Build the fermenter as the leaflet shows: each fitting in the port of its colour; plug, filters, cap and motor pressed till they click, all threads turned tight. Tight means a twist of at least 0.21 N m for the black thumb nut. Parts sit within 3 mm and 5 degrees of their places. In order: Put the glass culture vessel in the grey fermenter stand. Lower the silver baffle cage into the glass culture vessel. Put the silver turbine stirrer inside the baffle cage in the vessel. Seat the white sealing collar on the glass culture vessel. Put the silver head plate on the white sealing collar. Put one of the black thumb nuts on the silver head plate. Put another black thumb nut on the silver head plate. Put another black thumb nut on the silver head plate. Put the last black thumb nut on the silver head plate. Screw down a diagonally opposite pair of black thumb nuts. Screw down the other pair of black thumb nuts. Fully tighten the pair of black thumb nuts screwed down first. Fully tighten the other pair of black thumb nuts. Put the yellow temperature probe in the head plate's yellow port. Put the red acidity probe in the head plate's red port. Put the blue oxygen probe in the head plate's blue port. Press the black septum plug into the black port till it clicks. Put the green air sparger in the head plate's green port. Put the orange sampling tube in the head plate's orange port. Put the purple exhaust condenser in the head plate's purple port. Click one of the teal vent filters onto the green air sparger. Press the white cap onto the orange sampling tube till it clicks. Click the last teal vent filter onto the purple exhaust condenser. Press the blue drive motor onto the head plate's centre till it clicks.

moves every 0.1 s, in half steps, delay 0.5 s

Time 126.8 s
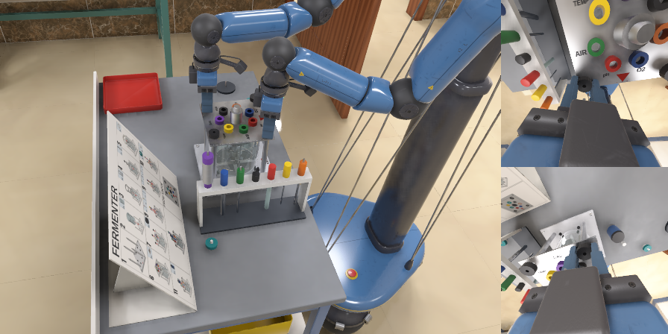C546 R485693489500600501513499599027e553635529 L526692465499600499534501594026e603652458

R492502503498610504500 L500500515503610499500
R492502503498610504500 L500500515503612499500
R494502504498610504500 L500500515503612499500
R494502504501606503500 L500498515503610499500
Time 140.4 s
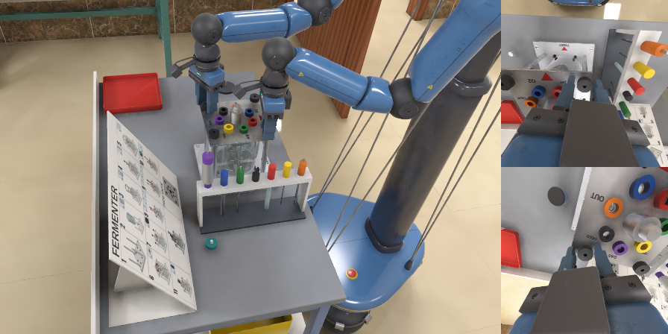C546 R484693490500600501567501426037e553635530 L526693466499600499510499400036e603652458

R502500501500390500500 L501500503500392500500
R499500502500392500500 L500500500500392500500
R500498500500392500500 L501500498500392500500
R500498500501392498500 L500498500500392500500
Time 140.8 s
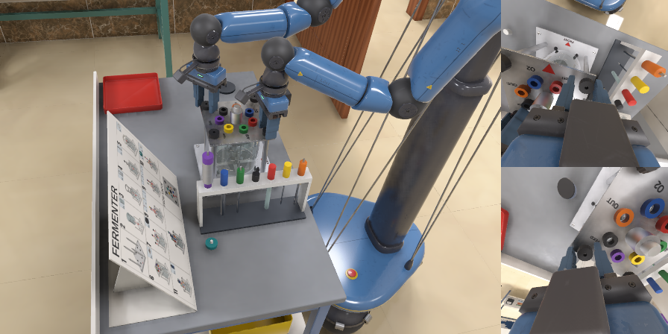C546 R484693490500600501593500464037e553635529 L526693467500600500553500415037e603652458

R500500500501392498500 L500498500500390500500
R500500500500392500500 L500500500500392500500
R500500500500390500500 L502500501500392500500
R500498500500390500500 L502498501500390500500
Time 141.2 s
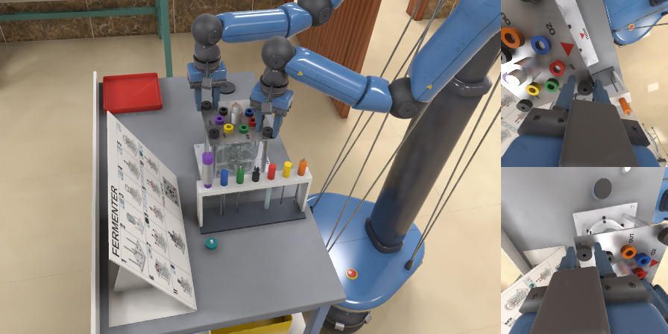C546 R484693490499600501593500535037e554635530 L526693467500600500596500472036e603652458

R500498500500392500500 L500500500500392500500
R502500501503392499500 L500500500500392500500
R502500501503392499500 L502500501500390500500
R501498498500392500500 L504500502500390500500
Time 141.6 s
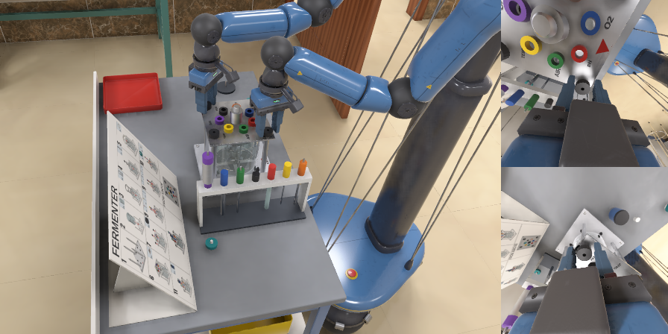C546 R484693490499600501537500593037e554635530 L526693467500600499585500552036e603652458

R502498501500392500500 L503498503500392500500
R501498503500392500500 L503498503502392501500
R501500503501390498500 L501500503502392501500
R500500500501390498500 L500500500500392500500
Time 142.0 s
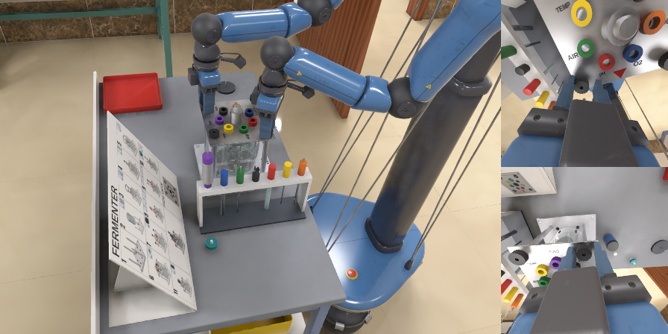C546 R484693490499600501456499590037e554635530 L526693467500600499519501598037e603652458

R501500498500392500500 L500500500500392500500
R501500498500392500500 L500498500500390500500
R500500500500392500500 L500498500500392500500
R500498500500392500500 L500500500500392500500
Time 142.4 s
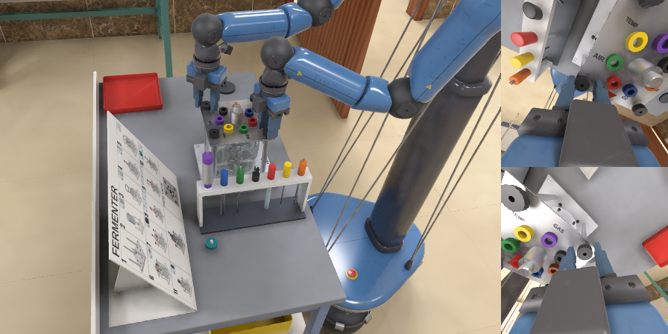C546 R484693490499600500404499528037e554636530 L526693467500600500439500580036e603652458

R502498501500390500500 L500500500500390500500
R500498500500390500500 L500500500500392500500
R500500500500396500500 L500498500500396500500
R500500500500412500500 L500500500500412500500
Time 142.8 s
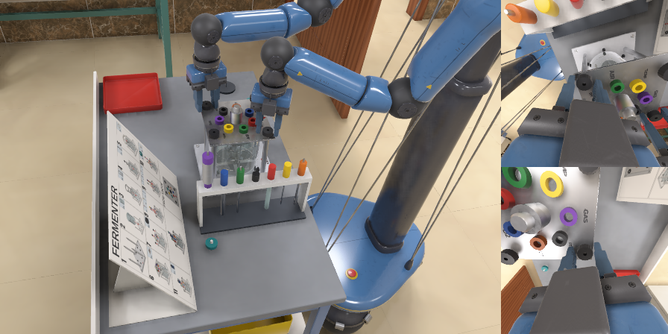C546 R484693490500600500415500447037e553635530 L526693467500600500400500509036e603652458

R502500501500434500500 L500500500500434500500
R502498501500464500500 L502500501500464500500
hold
hold
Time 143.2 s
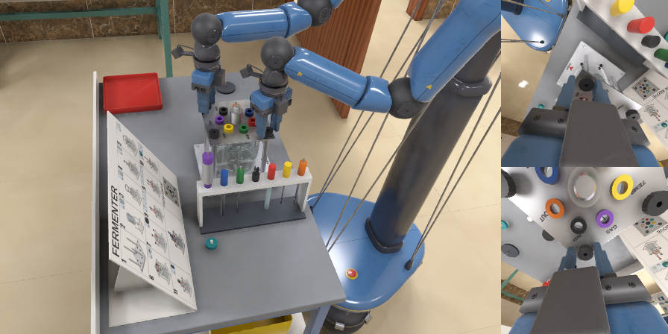C546 R484693490500600500492500400037e553635530 L526693467500600500433501425036e603652458

R500500500 L504498502500500500500
hold
R500498500500500500464 L502500501500500500463
hold
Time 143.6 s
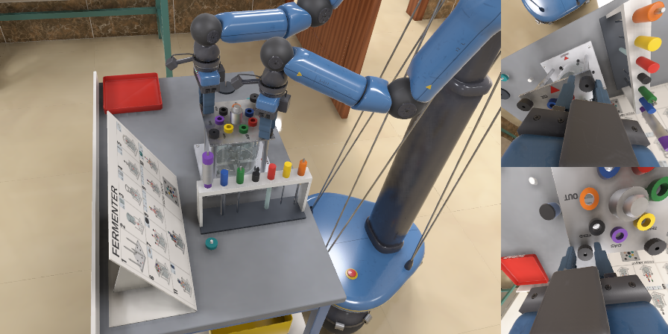C546 R484693490500600500532500405037e553635530 L525693467500600500469500405037e603652458

hold
R502500501
hold
hold
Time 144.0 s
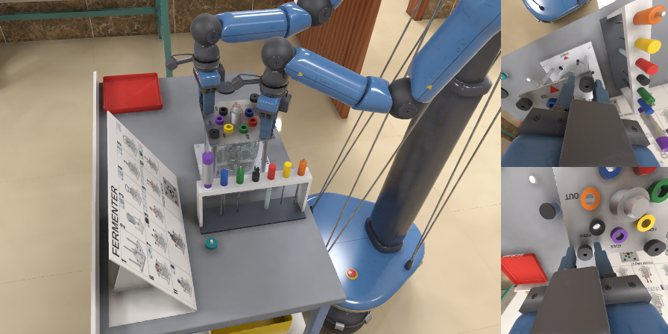C546 R484693490500600500532500405037e553635530 L526693467500600500469500405037e603652458

R501500503500504500500 L504498511501506498500
R501500503500526500500 L504498511503526499500
R501500503500552500500 L504498511503552499500
R502500501499580502500 L505498509501580498500
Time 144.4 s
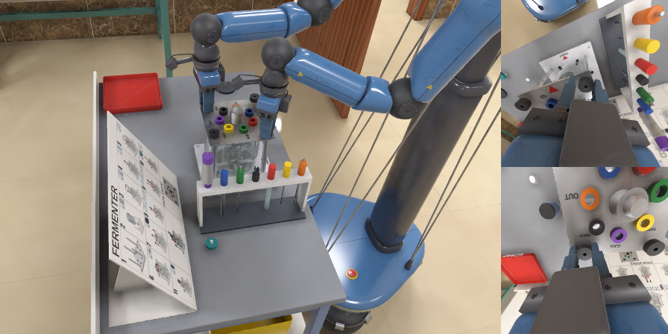C546 R484693489500600500532500405027e553635530 L525693466499600500469499405027e603652458

R501500503499600502500 L503498508501600498500
R501500503500606500500 L503498508503608499500
R501500503500608500500 L503498508503610499500
R501500503500608500500 L503498508501610498500
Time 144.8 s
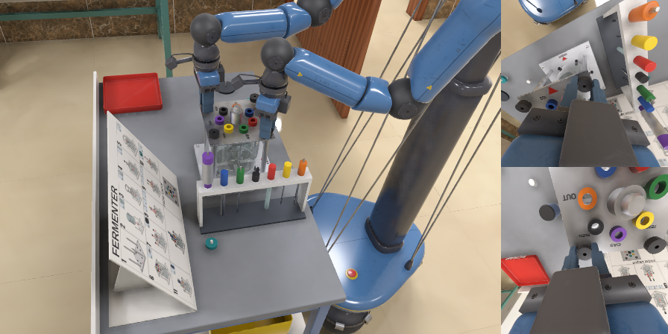C546 R484693490500600501519500402027e553635530 L525693466499600499457499410027e603652458

R501500503499608502500 L501498507501612498500
R501500503499608502500 L501498507501612498500
R501500503500608500500 L499498506501610498500
R501500503500610500500 L499498508501610498500
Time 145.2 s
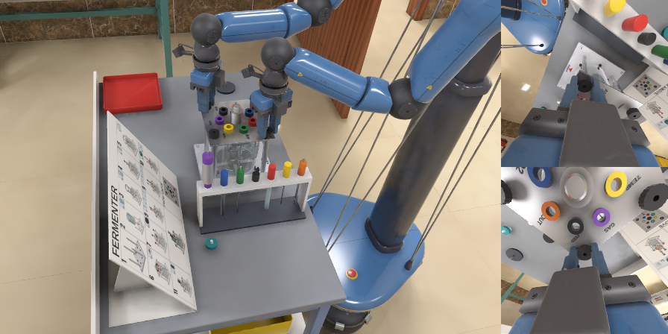C546 R484693490500600500456500410027e553635530 L526693466500600500411499454027e603652458

R501500503499610502500 L499498508503612499500
R501500503499608502500 L499498508502612501500
R501500503499608502500 L496498509502610501500
R501500503499610502500 L496498509502610501500
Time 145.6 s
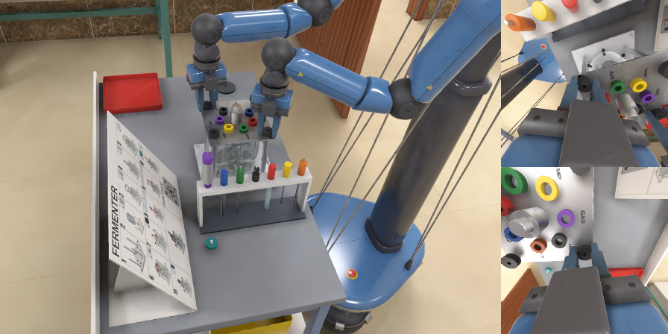C546 R484693490499600500404500472027e554635530 L526693466500600499406500535027e603652458

R501500503499610502500 L496498509502612501500
R501500503499608502500 L495498511502612501500
R501500503499608502500 L497498512502610501500
R501500503497608501500 L497498512502610501500
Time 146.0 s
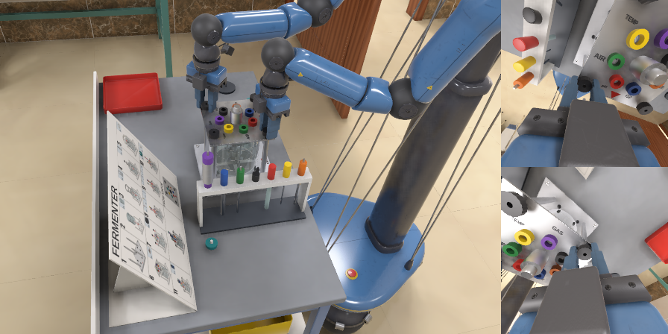C546 R484693490499600501415499552027e553635530 L526693466501600499463501593027e603652458

R501500503498608499500 L497498512502612501500
R501500503500610500500 L499498513502612501500
R501500503499610502500 L500498511502612501500
R501500503499608502500 L500498511503612499500
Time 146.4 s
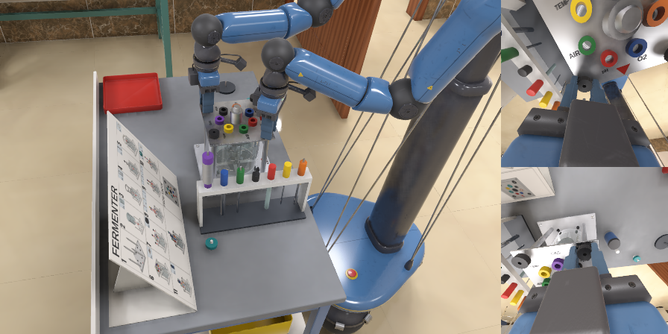C546 R484693490499600501482499598027e554635530 L526693465501600499543501590027e603652458

R501500503499608502500 L500498511503612499500
R501500503497608501500 L500500511503610499500
R501500503497608501500 L500500511502610501500
R501500503499610502500 L500500511502612501500
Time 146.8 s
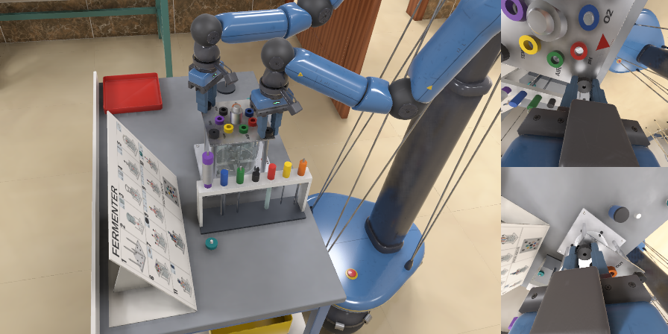C546 R484693490500600501569499573027e553635530 L526693466500600499598500519026e603652458

R501500503500606500500 L500500511503608499500
R501500503499588502500 L500498511501590498500
R501500503499566502500 L500498511502568501500
R501500503500536500500 L500498511502538501500
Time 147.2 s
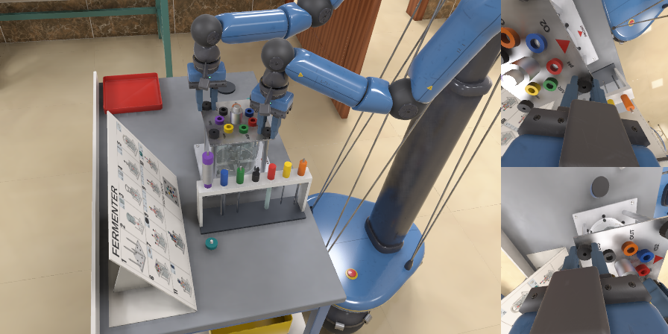C546 R484693489500600501600500499027e553635530 L526693466500600499580500440026e603652458

hold
hold
L501498503500500500500
hold
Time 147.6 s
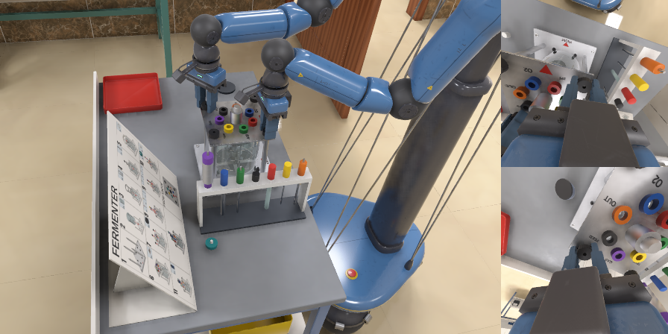C546 R484693489500600501574501433027e553635530 L526693466500600499520499402026e603652458

hold
hold
L502498501
hold
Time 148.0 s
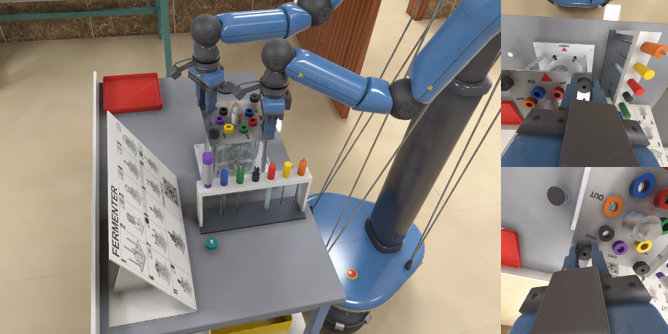C546 R484693489500600501567501426027e553635529 L526693466500600499510499400026e603652458

hold
hold
R501500503500500500510 L502498501500500500510
hold
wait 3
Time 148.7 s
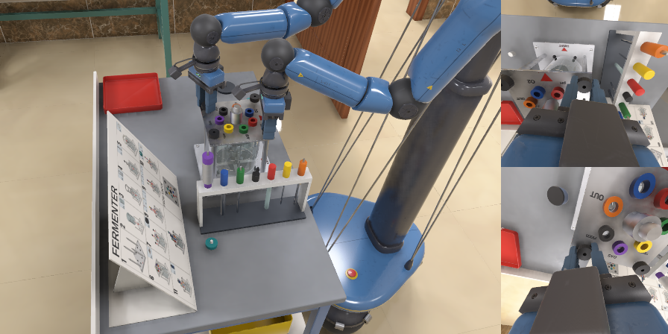C546 R484693489500600501567501426027e553635529 L526693466500600500510500400026e603652457

hold
hold
R500498500500484500500 L498500504502486501500
R500498500500460500500 L499500508502462501500
R500500500500432500500 L500500509500432500500
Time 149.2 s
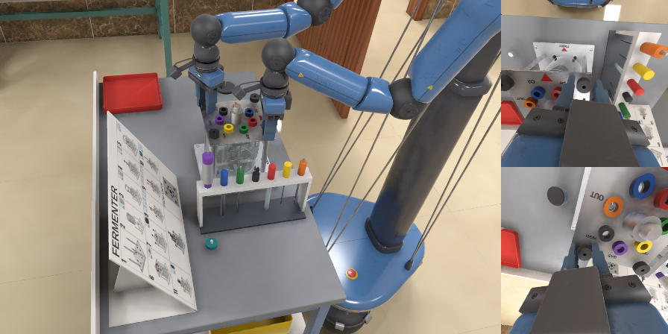C546 R484693490500600501567501426037e553635529 L526693466500600500510500400036e603652457

R500500500500408500500 L500500504500408500500
R502500501500394500500 L501500503500396500500
R500498500500390500500 L501500503500392500500
R500498500501392498500 L500498500500390500500
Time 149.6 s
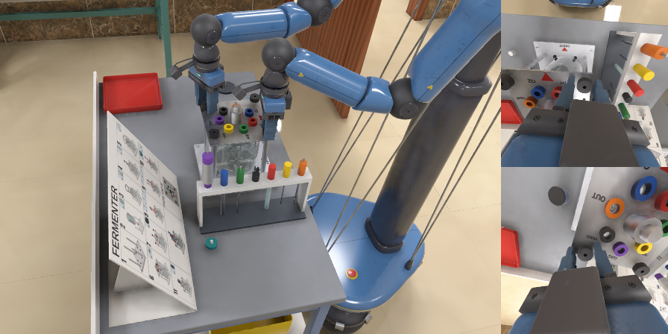C546 R484693490500600501573501432037e553635530 L526693466500600500518500402036e603652458

R500498500501392498500 L500498500500390500500
R500500500500392500500 L500500500500392500500
R500500500500392500500 L500500500500392500500
R500500500501390498500 L500498500500392500500
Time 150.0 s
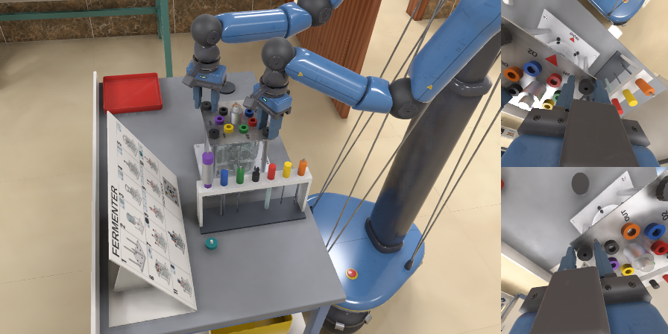C546 R484694490499600501600501497037e554635530 L526693467500600500578500437036e603652458

R500498500501390498500 L500498500500392500500
R502498501500392500500 L500500500500390500500
R502500501500392500500 L500500500500390500500
R500500500500392500500 L500500500500392500500
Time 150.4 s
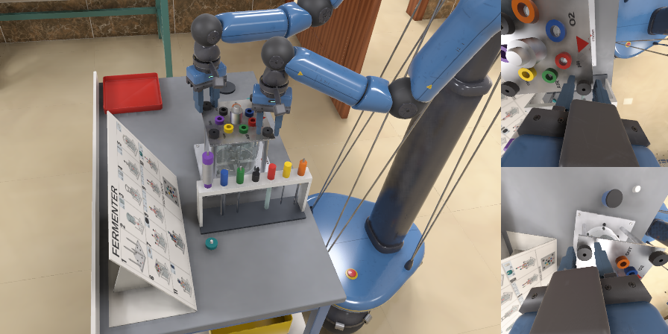C546 R484693490499600501570500572037e554635530 L526693467500600500599500515036e603652458

R500498500500390500500 L502500501500392500500
R502498501501390498500 L504500502500390500500
R502500501503392499500 L504498502502390501500
R500498500500392500500 L503498503502392501500
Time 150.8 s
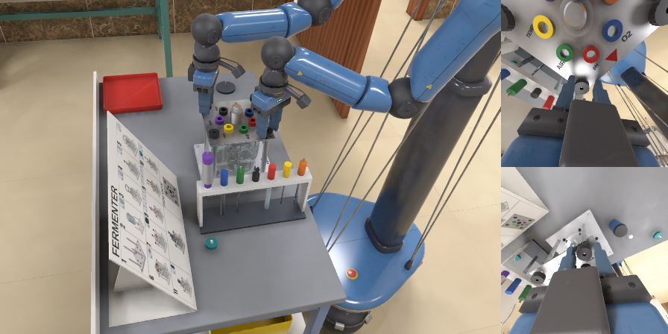C546 R484693490499600501504499600037e554636530 L526693467500600499563500577036e603652458

R502498501500392500500 L501500503500392500500
R500500500500392500500 L502500501500392500500
R500500500500392500500 L500498500500392500500
R500498500500390500500 L500500500500390500500
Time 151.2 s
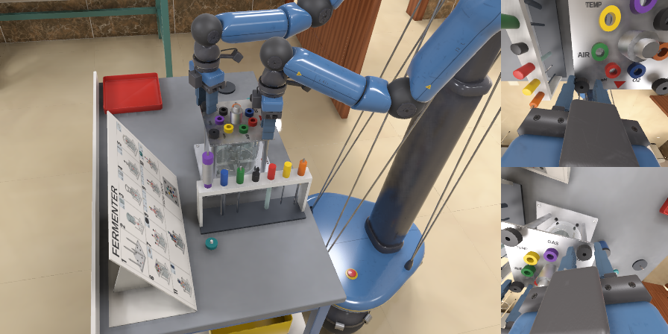C546 R484693490500600500422500562037e553635530 L526693467500600500475501597037e603652458

R502500501500392500500 L500500500500392500500
R500500500500392500500 L500500500500392500500
R500500500502390501500 L500498500500390500500
R500500500502392501500 L500498500500392500500
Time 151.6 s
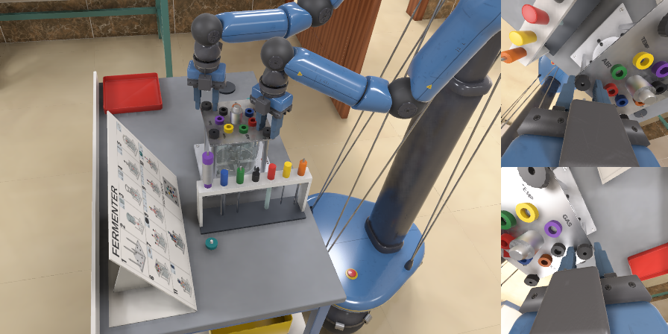C546 R484693490500600500401500484037e553635530 L526693467500600500412500547036e603652458

R502500501501392498500 L500500500500392500500
R500498500501404498500 L500500500500404500500
R500498500500424500500 L500500500500424500500
R502500501500454500500 L502500501500454500500
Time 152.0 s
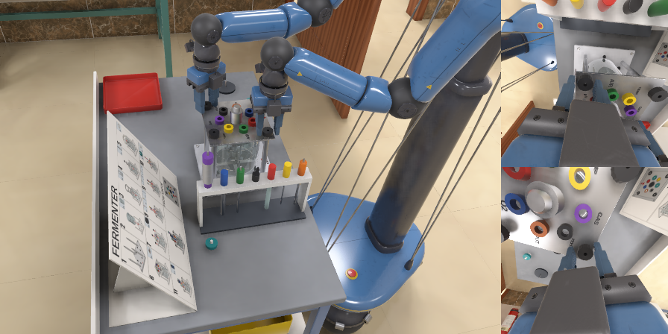C546 R484693490500600500445500416037e553635530 L526693467500600500406501466036e603652458

R502500501500482500500 L504498502500482500500
L504498502500496500500
hold
R502498501500500500463 L501500503500500500463
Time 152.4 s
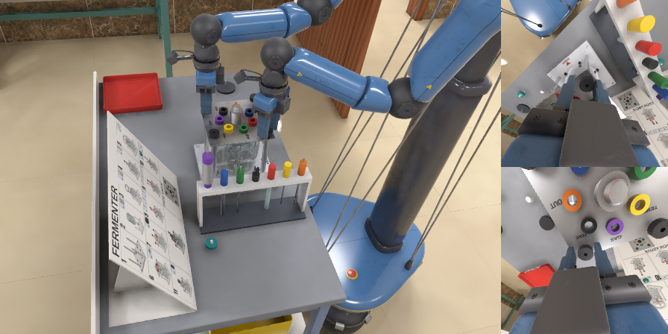C546 R484693490500600501518501402037e553635530 L526693467500600500456501410037e603652458

hold
hold
R500500500
hold
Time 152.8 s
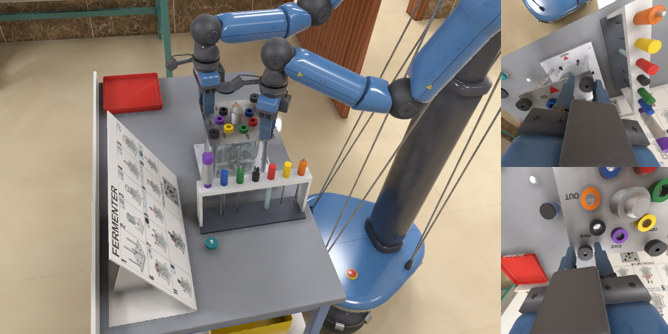C546 R484693490500600501532501405037e553635530 L526693467500600500469500405037e603652458

hold
hold
R499500502499516502500 L504500511503518499500
R499500502499540502500 L504500511501542498500
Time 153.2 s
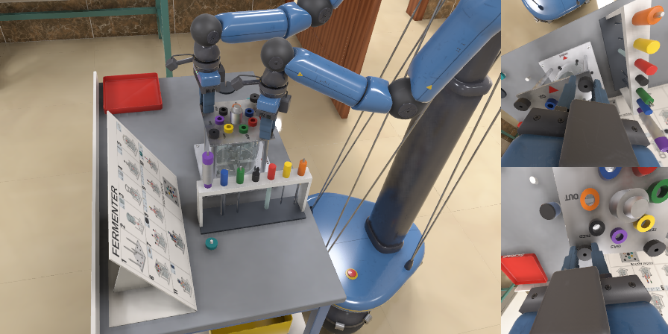C546 R484693490500600501532501405027e553635530 L525693466500600500470500405027e603652458

R499500502499568502500 L504500511501570498500
R499500502499594502500 L505500509503594499500
R499500502499606502500 L503500508503608499500
R499500502499608502500 L503500508501612498500
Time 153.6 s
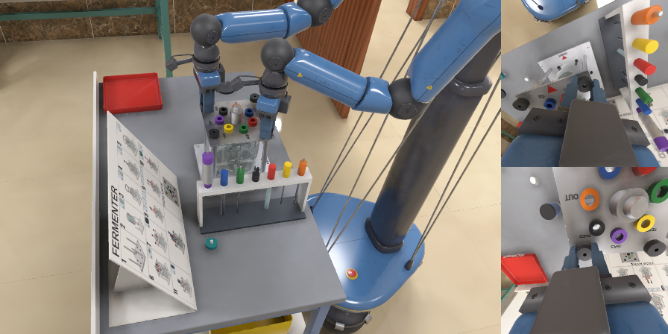C546 R484693490500600501530501405027e553635530 L525693466500600500468500405027e603652458

R499500502499608502500 L503500508501612498500
R499500502499610502500 L503500508501612498500
R501500503499610502500 L501500507503612499500
R501500503499608502500 L501500507503610499500
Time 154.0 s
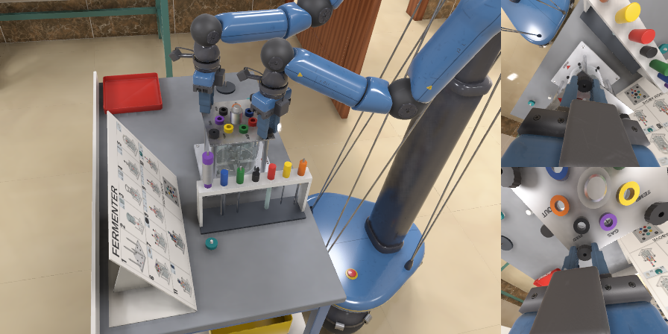C546 R484693489500600501473501404027e553635530 L526693466500600500422500438027e603652458

R501500503497608501500 L499500508501612498500
R501500503497608501500 L499500508500612500500
R501500503500608500500 L499500508502612501500
R501500503500610500500 L499500508502612501500
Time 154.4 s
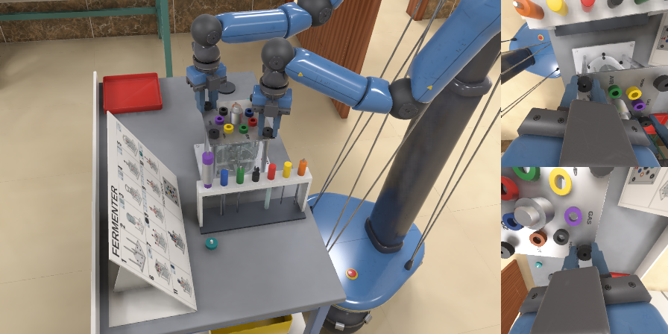C546 R484693489500600501406500465027e553635530 L526693466500600500404500527027e603652458

R501500503499610502500 L496500509502612501500
R501500503499608502500 L496500509501612498500
R501500503499608502500 L497500512500612500500
R501500503500610500500 L497500512502612501500
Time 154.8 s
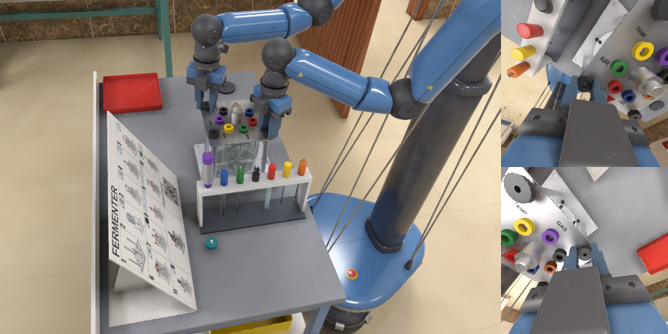C546 R484693489499600501411499545027e553635530 L526693466500600499455501589027e603652458

R501500503498608499500 L497500512502612501500
R501500503497608501500 L496500514502612501500
R502500501499608502500 L498500514503612499500
R502500501499610502500 L499500513503612499500
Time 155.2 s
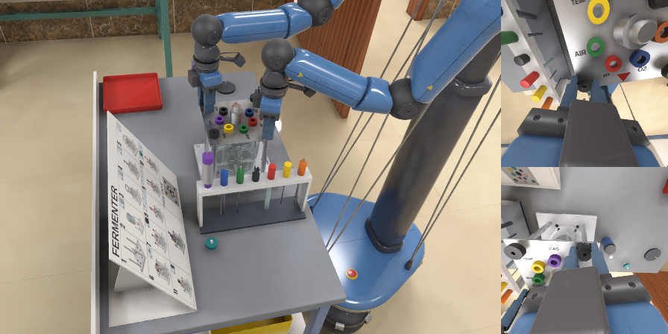C546 R484693489499600501464499593027e553635530 L526693465501600499526501597027e603652458

R501500503497610501500 L500500511503612499500
R501500503497608501500 L500500511503612499500
R501500503497608501500 L500500511503612499500
R502500501499608502500 L500500511503612499500
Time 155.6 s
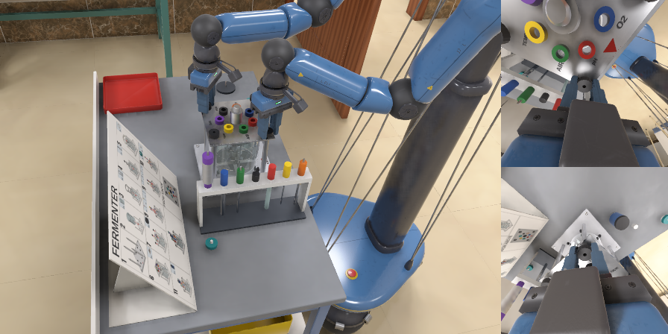C546 R484693490499600501545499590027e553635530 L526693466500600499589501546027e603652458

R502500501499608502500 L500500511503612499500
R502500501497608501500 L500500511503612499500
R500500500497596501500 L500500511503598499500
R499500502499576502500 L500500511503578499500
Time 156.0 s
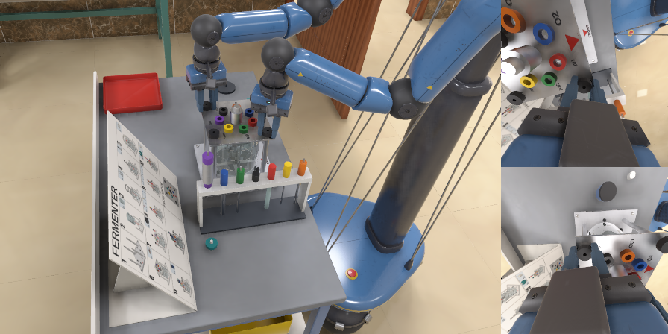C546 R484693490500600501599500517027e553635530 L526693466500600499590500456026e603652458

R499500502499548502500 L500500511503550499500
R499500502500520500500 L500498511502522501500
L500498511502508501500
hold
